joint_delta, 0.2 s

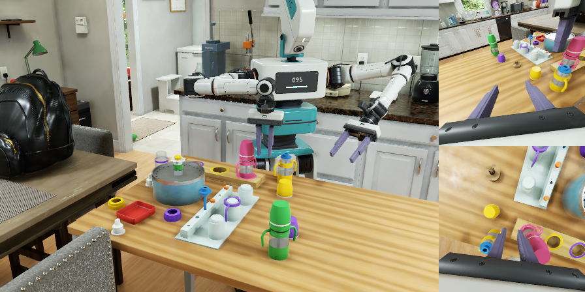R joints 98 54 -90 109 -83 94 86, 432 -244 151, 0 0 -100, -51 -86 0, 30. L joints 112 41 -131 107 -29 5 -54, 544 27 156, 40 -75 -53, -88 -47 0, 75. Torso joints 393. Base. Camera 1866 -760 715, -92 22 -33, 23 97 0

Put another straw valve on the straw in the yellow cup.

R492559491455480499394500 L502499499500501500501500 B500500500
